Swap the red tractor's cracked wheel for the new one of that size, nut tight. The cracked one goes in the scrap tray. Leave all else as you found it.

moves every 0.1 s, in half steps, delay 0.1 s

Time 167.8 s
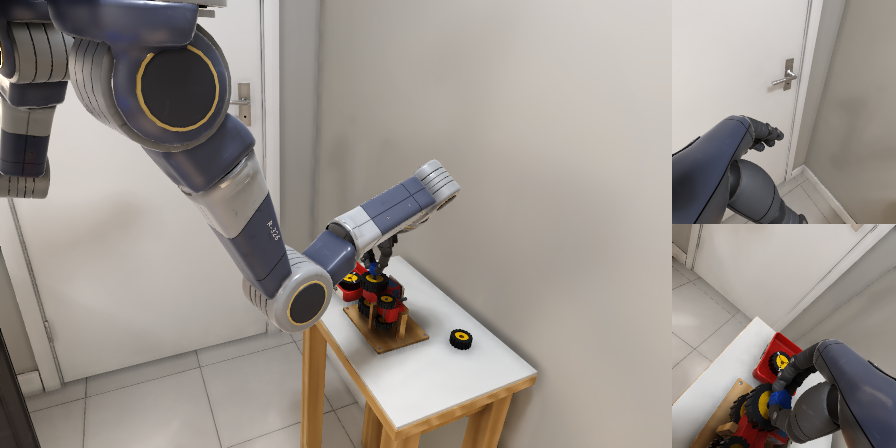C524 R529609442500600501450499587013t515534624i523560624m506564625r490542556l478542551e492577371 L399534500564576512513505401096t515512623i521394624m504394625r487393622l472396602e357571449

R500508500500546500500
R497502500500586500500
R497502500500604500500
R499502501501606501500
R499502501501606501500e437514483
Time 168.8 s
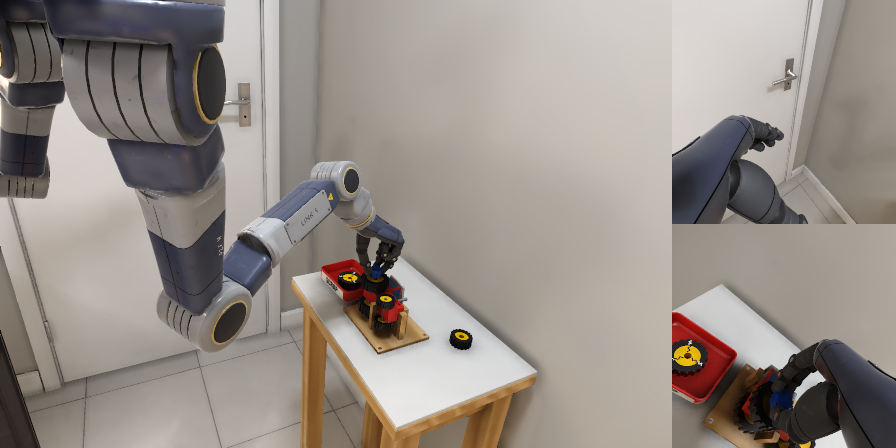C524 R529610444499600501591500541013t513533623i523559624m506564625r490543556l478542551e466583367 L399534500564576512513505401096t515512623i521394624m504394625r487393622l472396602e357571449

R504502498499610501500
R504502496497612500500
R504502496497610500500
R504502496499610501500
R504502493499610501500
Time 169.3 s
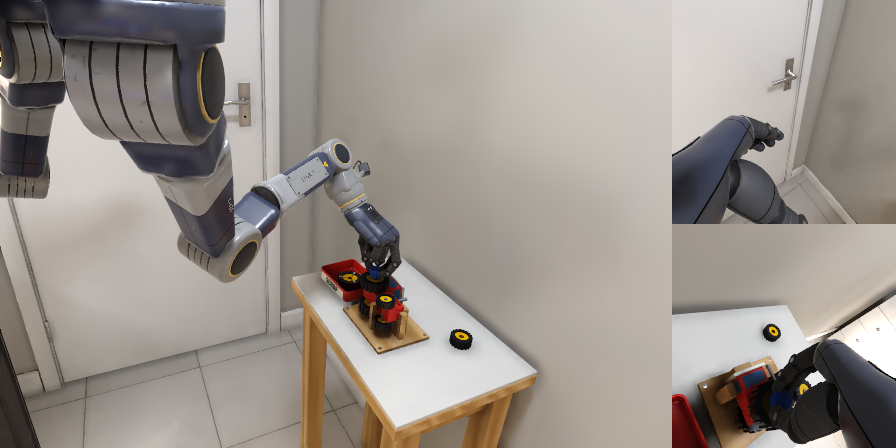C524 R530610444500600501581501441013t514533623i523559624m506564625r490543556l478542551e466572390 L399534500564576512513505401096t515512623i521394624m504394625r487393622l472396602e357571449

R502500491499604501500
R501500493499568501500
R500500494500526500500
hold
hold
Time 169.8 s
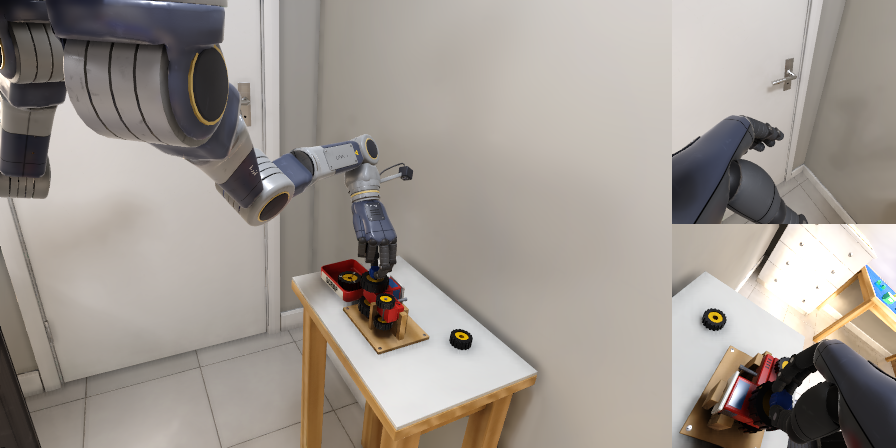C524 R531610443500600501532501405013t514533623i523559624m506564625r490543556l478542551e476556406 L399534500564576512513505401096t515512623i521394624m504394625r487393622l472396602e357571449

hold
R500500497t502514496
R500500497499502501500t501507498i500498499m500495498
Rt500499500i500501500m500501500
R500500497500494500500t500499500i500502500m500502500
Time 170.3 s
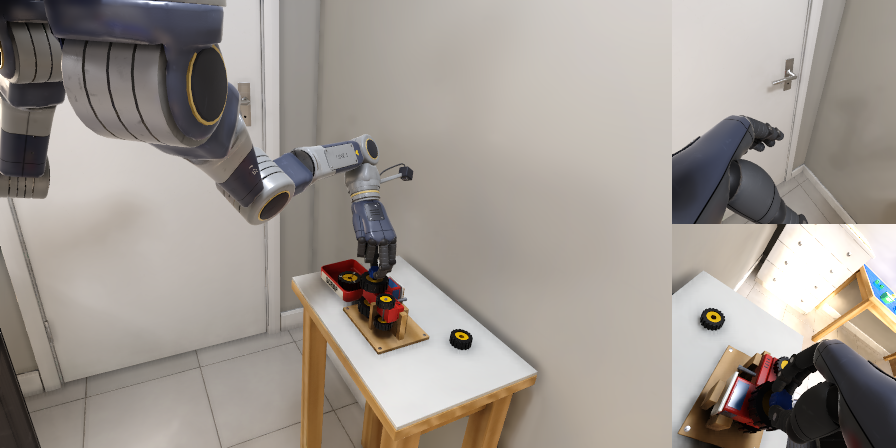C524 R531610443500600500531500405014t515533624i523559624m507564625r490543556l478542551e476555406 L399534500564576512513505401096t515512623i521394624m504394625r487393622l472396602e357571449

R500500497501480499500t500498500i500503500m500503500
R499500499501444499500t500497500i500504500m500504500e458546466
R499500499500410500500t500492500i500507501m500506500r500499502l500499502
R496498499500396500500t500490500i500508501m500505500r500497504l500499503
R496498499501392499500t500491500m500503500r500497505l501498506
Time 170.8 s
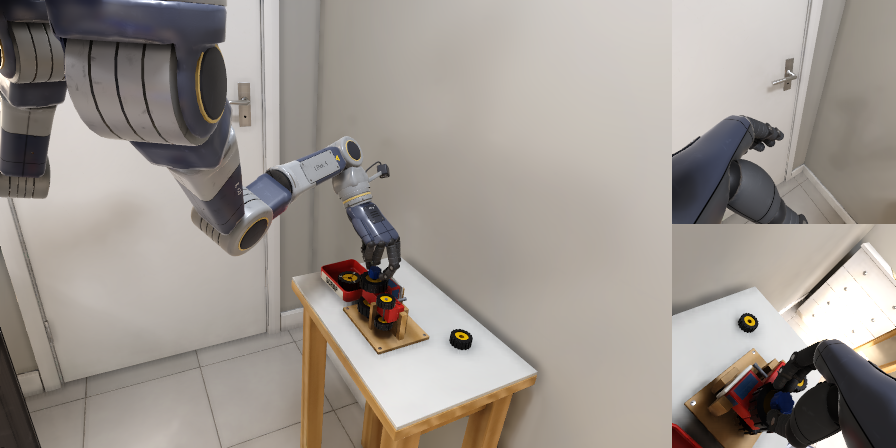C524 R531611443499600501573501432027t515526624i523566624m507570625r490542557l478541552e469565398 L399534500564576512513505401096t515512623i521394624m504394625r487393622l472396602e357571449

R496500499501392499500t500497501i500504501r500499506l500499504
R496500499501392499500r500500504l500500503
R496498499501392499500t500502500r500501503l500500502
R497498497500394500500r500500502
R498498496500396500500r500500502
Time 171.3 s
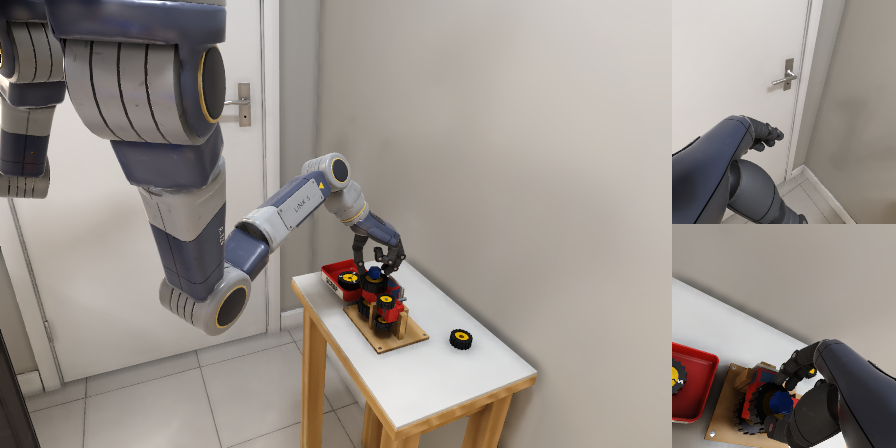C524 R529610444500600500596500529036t515521624i523571625m507572625r490541564l478540558e465581373 L399534500564576512513505401096t515512623i521394624m504394625r487393622l472396602e357571449

R500498494501398499500l501500501e524512459
R500500494503398500500e541506470
R500500494501398501500e552498488
R501500493501396501500l500499501
R503500494501394501500
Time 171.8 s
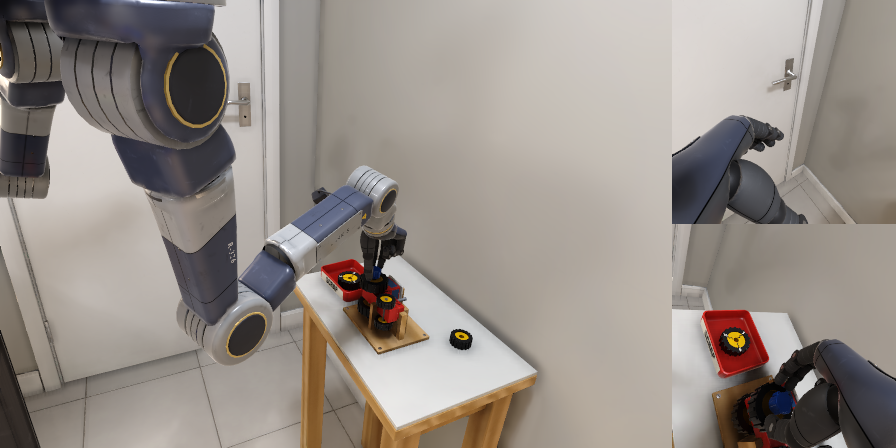C524 R529610443501600500528500596035t515522624i523571625m507572625r490540566l479540559e473583363 L399534500564576512513505401096t515512623i521394624m504394625r487393622l472396602e357571449

R503498494501392501500
R504498493501392501500
R505498494500392500500
R505496494499392501500t500502500i500498500m500498500
R505496494499394501500t500510500i500489500m500490500
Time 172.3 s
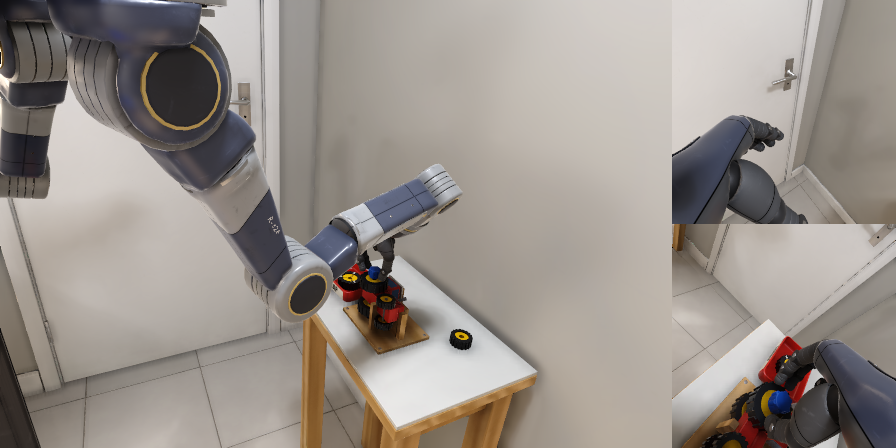C524 R529611442501600501432500573035t515522624i523571625m507572625r490540566l479539560e492575374 L399534500564576512513505401096t515512623i521394624m504394625r487393622l472396602e357571449

R505496494500396500500t500511500m500489500
R503496494500430500500t500501500i500499500m500499500
R501496496500474500500t501505499i500498499m500499499r500500499l500500499
Rt501513496i499496498m499496497r500500497l501500497
Rt502520494i499489497m499490497
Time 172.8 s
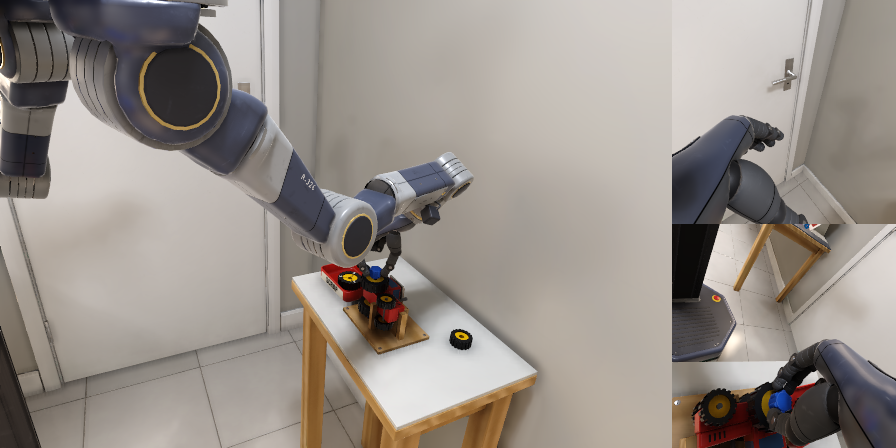C524 R530610442500600500402500519019t515531624i523563625m507565625r490540565l479539559e506561385 L399534500564576512513505401096t515512623i521394624m504394625r487393622l472396602e357571448

Rm499490497r500500497l501501497
R500498497501504501500t501515495i499493498r500500497l501500497
R499500499500538500500m500490496r500500497l500500498
R497500500500580500500t501516494m500490496r500500497l500500498
R496500499500602500500r500500497l500500498
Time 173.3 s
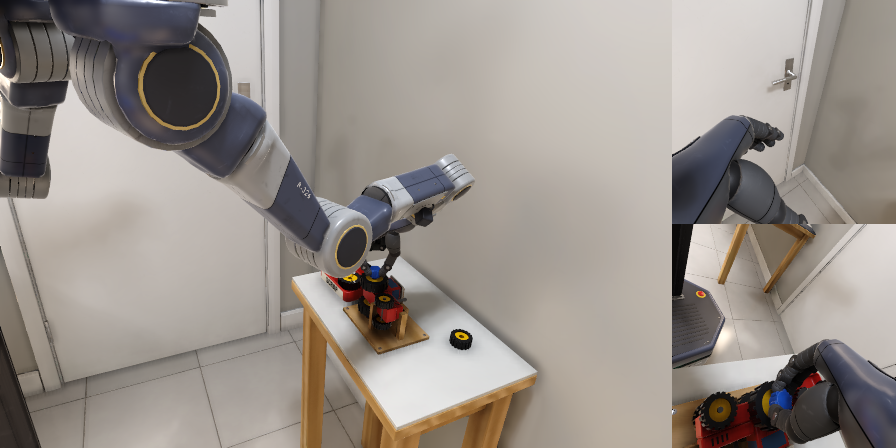C524 R530610442500600500408500539013t515533623i523559624m506564625r490540560l479539555e504563383 L399534500564576512513505401096t515512623i521394624m504394625r487393622l472396602e357571448

R496500499500608500500
R497500500501610501500r499501498l500501498
R496500502501610501500
R499500501500608500500
R499500501500608500500t501516495r500501499l500501499
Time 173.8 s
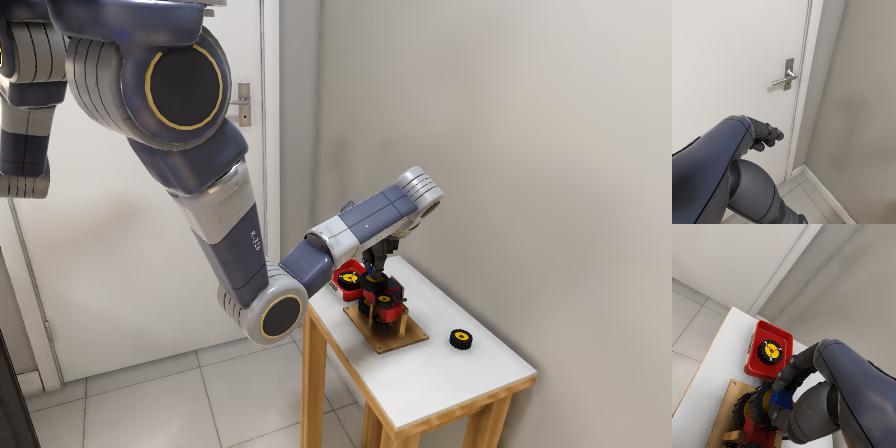C524 R529610442500600500487500599013t515534623i523559624m506564625r490541557l479540552e484580369 L399534500564576512513505401096t515512623i521394624m504394625r487393622l472396602e357571449

R500500503500606500500e441516473
R501500501500604500500e443508497
R503500500500602500500m500490496r500501499l500501500e447500519
R503500500500602500500
R503500500500606500500e476486546
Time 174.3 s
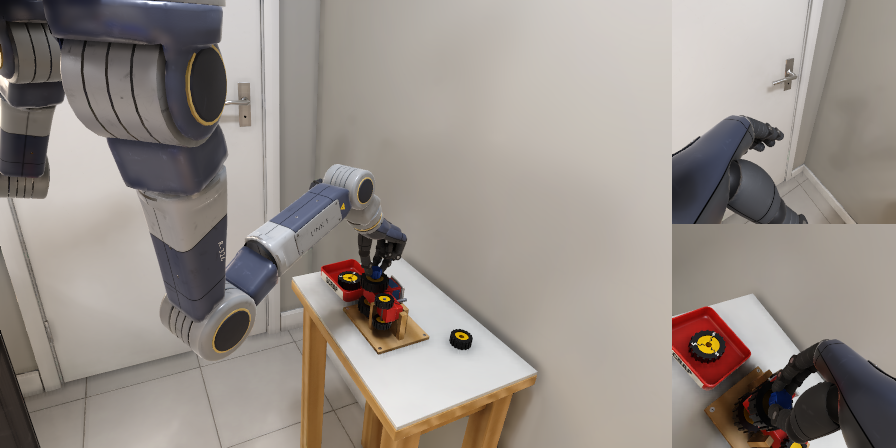C524 R529610443499600501576500565013t516534624i523559624m506564625r490542556l478542551e468584364 L399534500564576512513505401096t515512623i521394624m504394625r487393622l472396602e357571449

R504500498500608500500
R506500497499608501500
R506500497499608501500
R505500494499608499500
R505500494499608499500
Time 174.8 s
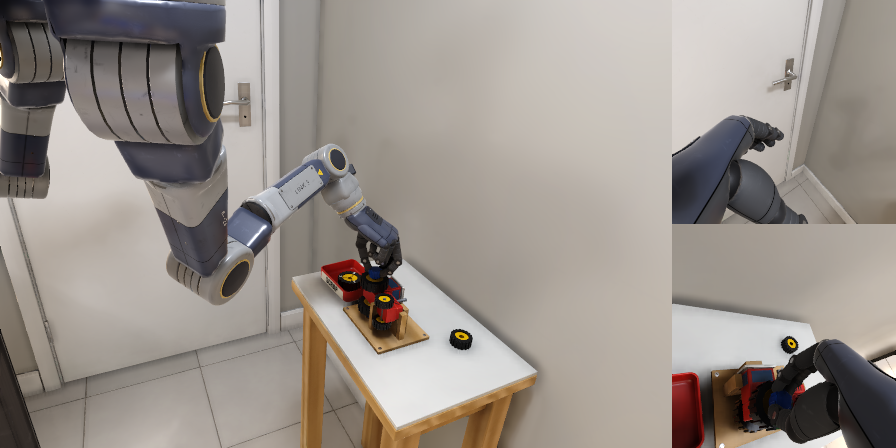C524 R530611444499600501595501468013t516533624i523559624m506563625r490542556l478542551e464576383 L399534500564576512513505401096t515512623i521394624m504394625r487393622l472396602e357571449

R505500494500608500500
R504500493500608500500t499516494r500501500
R501500493499582501500t500508498i500497500m500496499
R503500494499540501500t501500500i500501500m500501500r500499500
R501500496t501499500i500502500m500502500r500499500
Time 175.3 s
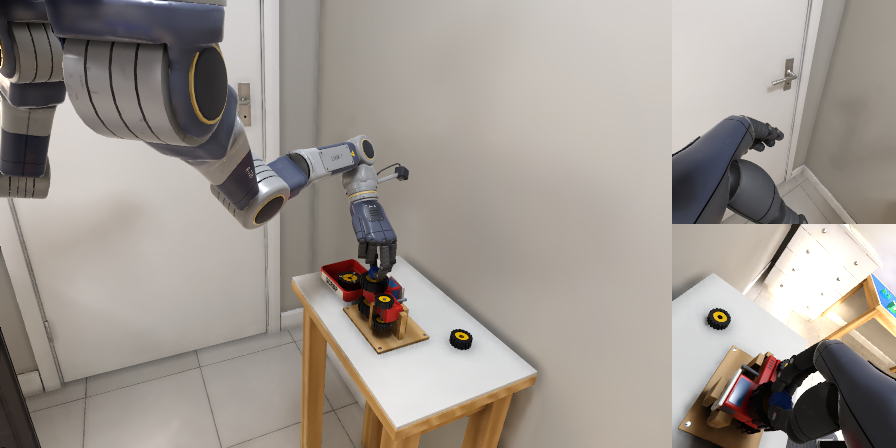C524 R531610443500600500535500406014t515532624i523559625m506563625r490543556l478542551e474557405 L399534500564576512513505401096t515512623i521394624m504394625r487393622l472396602e357571449

R498500496503494500500t501498500i500504500m500503500
R499500499503462500500t500498500i500505500m500504500
R499502499500422500500t500493500i500509500m500507500r500499502l500499502
R497500500500398500500t499491500i500508501r500499504l500499503e445576427
R497498500501392499500i500506501l501498505
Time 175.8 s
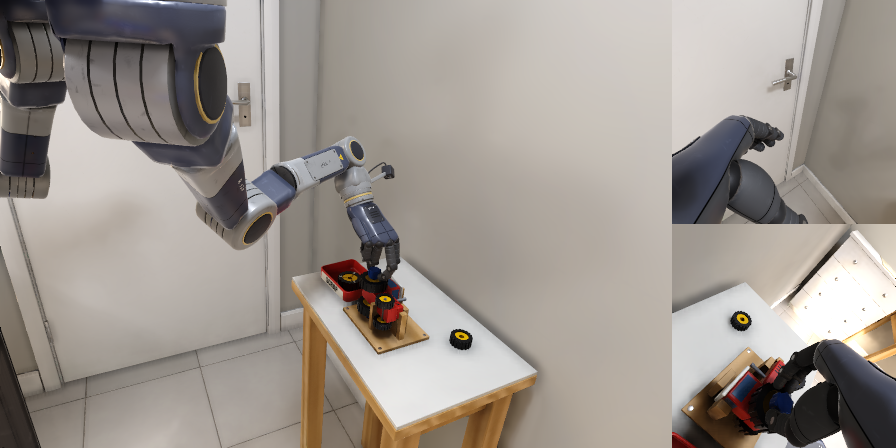C524 R531611443499600500567501426028t516526624i523567624m506570625r490541557l478541552e470563400 L399534500564576512513505401096t515512623i521394624m504394625r487393622l472396602e357571449

R496498499501392499500t499497500r500499506l500499503
R496500499500392500500i501502500l500500503
R496500499501392499500t500501500r500500504l500500502
R497498497501392499500r500500502
R497498494500394500500r500500502l501500501
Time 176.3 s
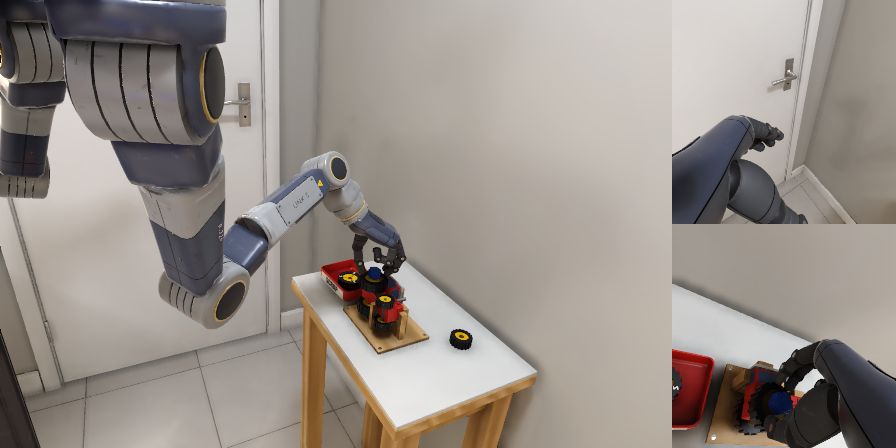C524 R530611444500600500598500521036t515521624i524572625m506572625r490540565l478540557e464580375 L399534500564576512513505401096t515512623i521394624m504394625r487393622l472396602e357571449

R498498496501398499500l501500501
R498500496503398500500e535508465
R498500496501398501500l500499501e554502477
R501500493501398501500
R501500493501394501500l500499501
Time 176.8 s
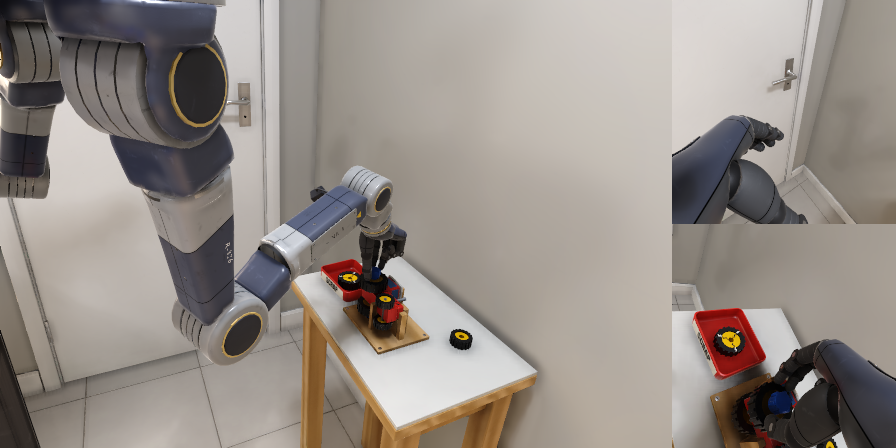C524 R529611443500600500536500593035t515522624i524572625m506572625r490540566l479540559e472584363 L399534500564576512513505401096t515512623i521394624m504394625r487393622l472396602e357571449

R503500494501392501500
R504498496501392501500
R503498494500392500500
R504496493500392500500
R505496494499392501500t500507500i500493500m500493500
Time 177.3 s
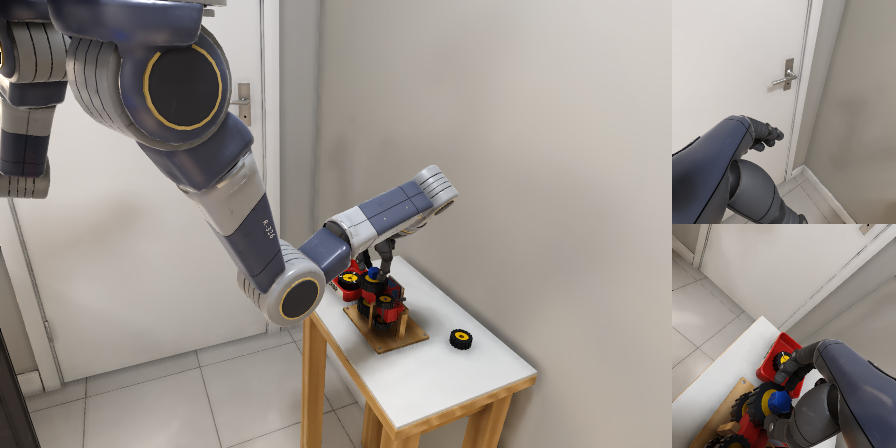C524 R529611442501600501438500579035t515522624i524572625m506572625r490540566l479539559e489576374 L399534500564576512513505401096t515512623i521394624m504394625r487393622l472396602e357571449

R505496494499394501500t500511500i500488500m500489500
R505496494500414500500t500510500m500489500
R503496494500458500500t500503499i499499499m500500499r500500499
R500498497500490500500t501508497i499499499m500498498r500500497l500501498
Rt501515495i499497498m500495497l501500497
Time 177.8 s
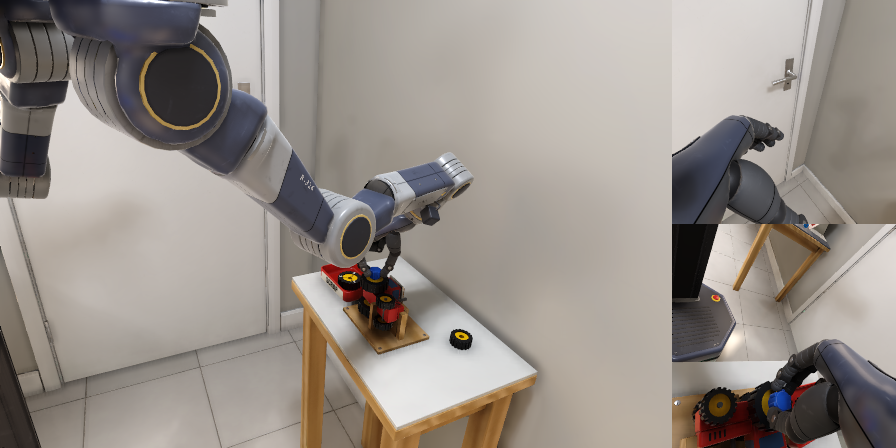C524 R530611442500600500402500520018t515530624i524562625m506565625r490540566l479539559e506561385 L399534500564576512513505401096t515512623i521394624m504394625r487393622l472396602e357571448

R500498497t501514495i499495498m500493497r500500497l501501497
Rt501514496i499493498m499489497r500500497l501501498
R499498499500522500500m499489496r500500497l500500498
R497498500500564500500r500500497l500500498
R496500499501596501500t501516495i499494498m500490496r500500497l500500498
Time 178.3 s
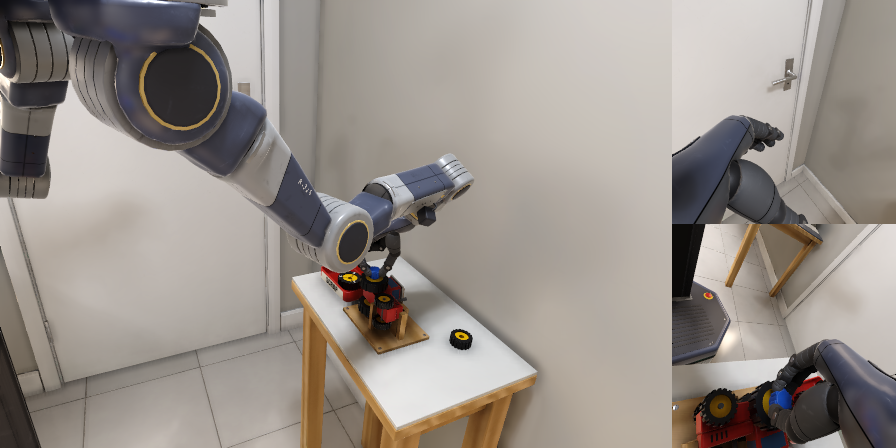C524 R530611442500600500405500533014t516533623i523560624m506564625r490540561l479540555e505562384 L399534500564576512513505401096t515512623i521394624m504394625r487393622l472396602e357571448

R496500499501606501500l500501498
R496500499500608500500r500501498l500501498
R497500500500608500500
R499500501500608500500
R499500501500608500500r499501499l500501499
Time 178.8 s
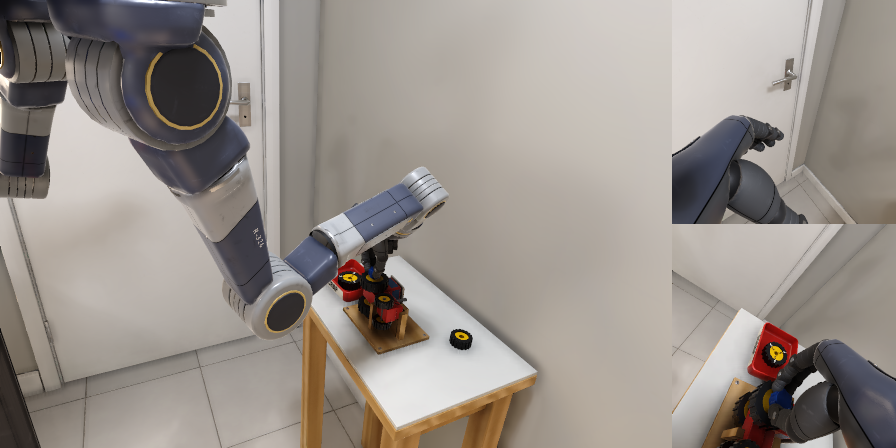C524 R529611442500600500478500598013t516534624i523560624m506564625r491541558l479541552e485579370 L399534500564576512513505401096t515512623i521394624m504394625r487393622l472396602e357571449

R499500501500606500500
R500500503500604500500e444510487
R503500503500604500500t500515494r500501499l500500499e444502511
R501500501500604500500e453496527
R503500500500604500500
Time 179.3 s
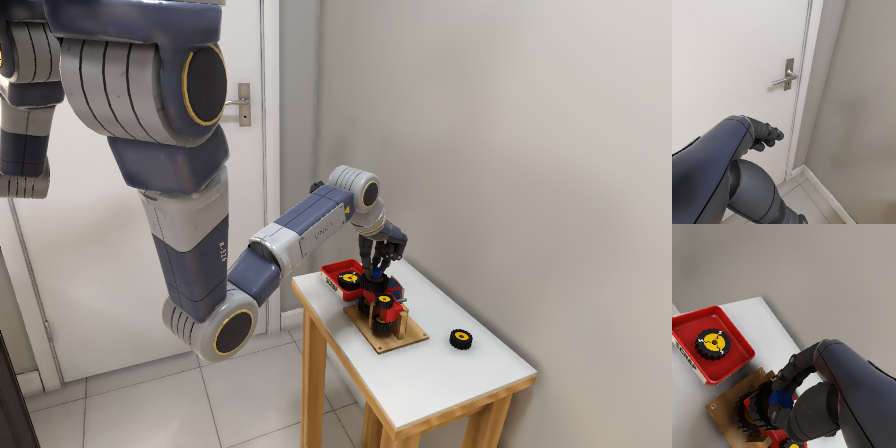C524 R529611443499600501571500570013t516534623i523560624m506564625r490542556l478542551e469583364 L399534500564576512513505401096t515512623i521394624m504394625r487393622l472396602e357571449

R504500498500606500500
R504500498499608499500
R506500497497608500500
R506500497499608501500
R505500494500608500500
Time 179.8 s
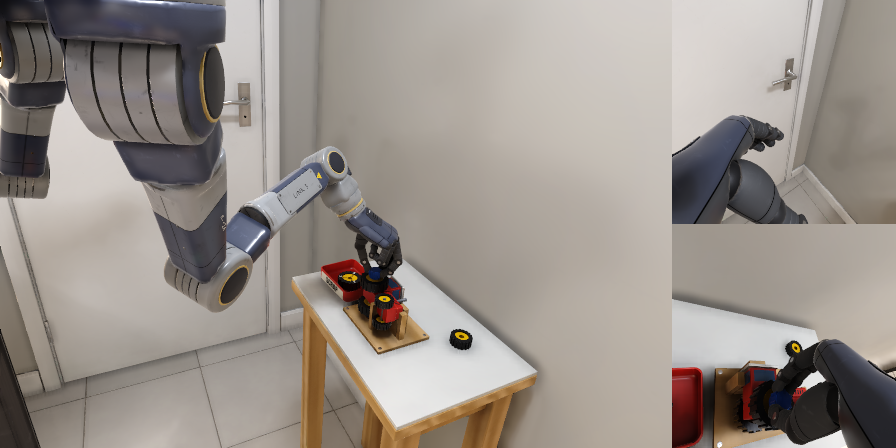C524 R530611444499600501597501476013t516533623i523559624m506564625r490542556l478542551e464577381 L399534500564576512513505401096t515512623i521394624m504394625r487393622l472396602e357571449

R505498494500608500500
R504500493499608501500
R504498493499596501500t500511497i500497499m500494498
R503498494500558500500t500503500i500499500m500499500
Rt500499500i500501500m500501500
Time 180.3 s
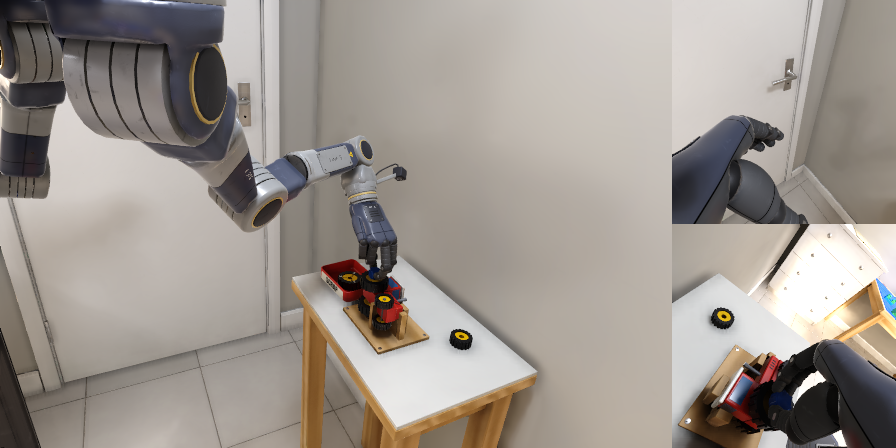C524 R531611443500600500537500407014t515532623i523559624m506563625r490542556l478542551e474558404 L399534500564576512513505401096t515512623i521394624m504394625r487393622l472396602e357571449

R498500496500498500500t500498500i500503500m500503500
R498500496500478500500t501498499i500505500m500504500e480514492
R499500499501438501500t500496500i500507501m500506500r500500501l500500501
R497500500503406500500t500493500i500508501m500505500r500500503l500499504
R496500502501394499500i500507501r500499503l500499503
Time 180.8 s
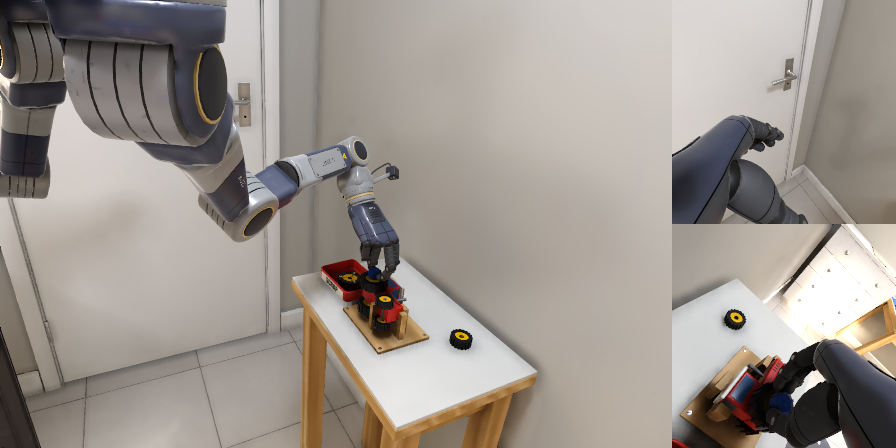C524 R531611443499600501561501421025t515527624i523565624m506569625r490542557l478542551e470561402 L399534500564576512513505401096t515512623i521394624m504394625r487393622l472396602e357571449

R496498499500392497500r500498507l501498505
R496498499500392500500i500503501m500501501l500500503
R496500499500392500500r500500504l500500503
R497500497501392499500r500500502l500500502
R497498497501394499500r500500502
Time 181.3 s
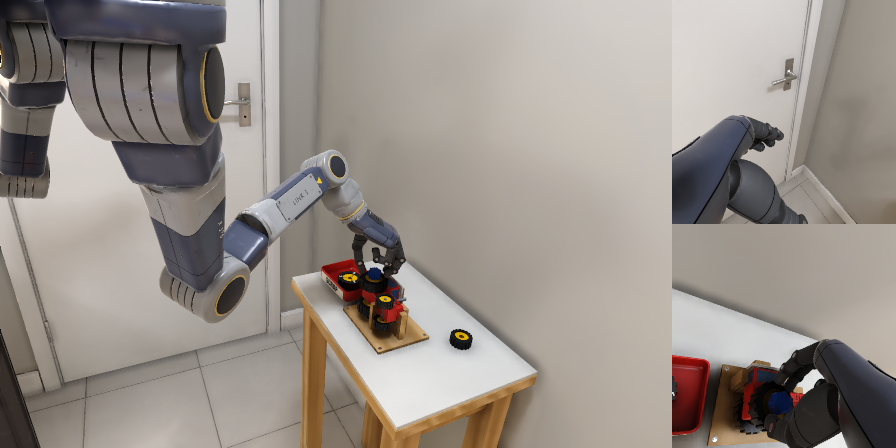C524 R530611444499600500599501513035t515522624i523572626m506572626r490540564l478540557e464579377 L399534500564576512513505401096t515512623i521394624m504394625r487393622l472396602e357571449

R498498496501396499500
R500500494501398501500t500500501l501500501e530510462
R500500494501398501500e546504474
R500500494501398501500e552498494
R501500493501396501500l500499501
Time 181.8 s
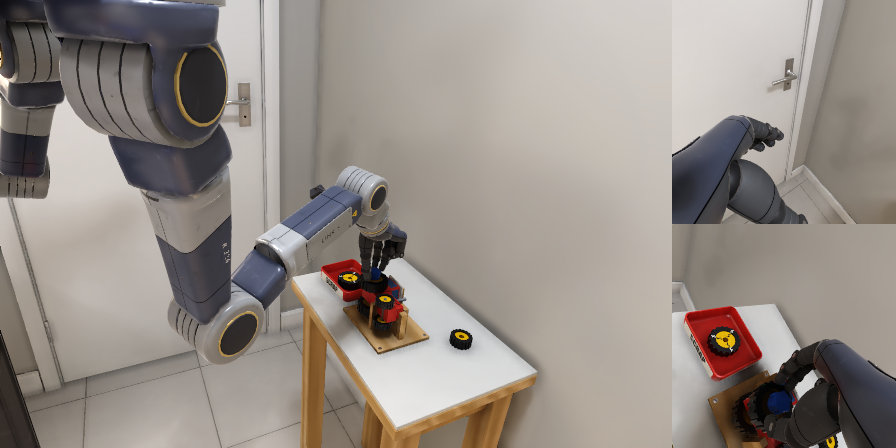C524 R529611443500600500543500590035t515522625i523572626m506572626r490540566l479540559e470584363 L399534500564576512513505401096t515512623i521394624m504394625r487393622l472396602e357571449

R503498494501394501500
R503498494501392501500
R503498494501392501500
R505498494500392500500
R505496494500392500500t500505500i500495500m500495500
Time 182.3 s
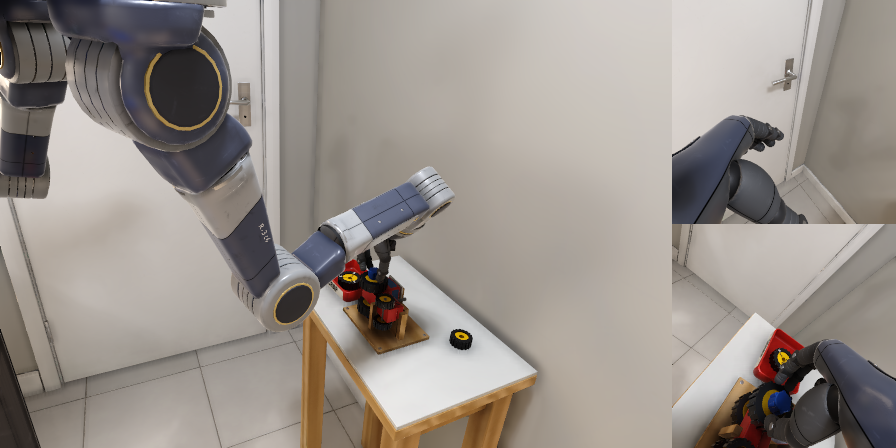C524 R529611442501600501445500584035t515522625i523572626m506572626r490540566l478539560e488578373 L399534500564576512513505401096t515512623i521394624m504394625r487393622l472396602e357571449

R505496494499392501500t500509500i501490500m500491500
R505498494500402500500t500507499i500496499m500496499r500500499l501500499
R503496494501440501500t500503500i500496500m500496500r499500500l501500500
Rt500504500i500495500m500499500r500500501
R500498497500498500500i500495500m500499500r500500501
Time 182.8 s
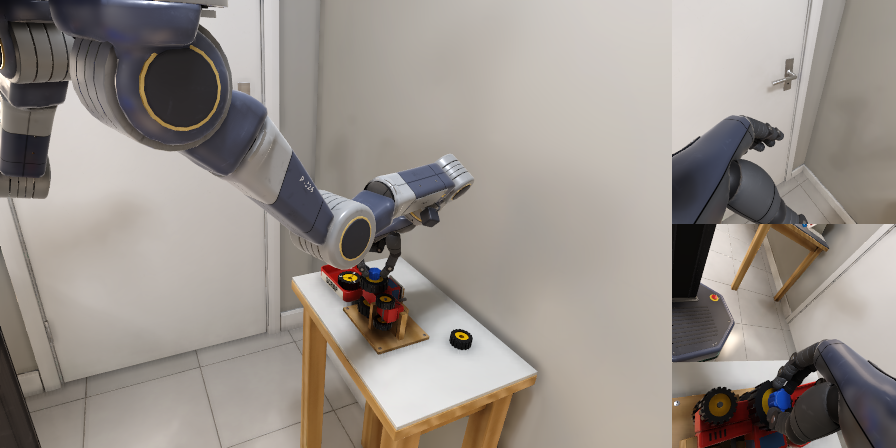C524 R530611442500600501402499520020t515530624i524564626m506566626r490540566l479539559e506561385 L399534500564576512513505401096t515512623i521394624m504394625r487393622l472396602e357571449

Rt500503499i500498499m500497499
Rt501509497i499497498m500493497r500500497l500500498
R499500499500508500500t502516494i499494497m499489495l500500497
R497500500500544500500t502518494i499493498m499489496r500500497l501500497
R496498499500584500500i499493498m499489496r500500497l501501497
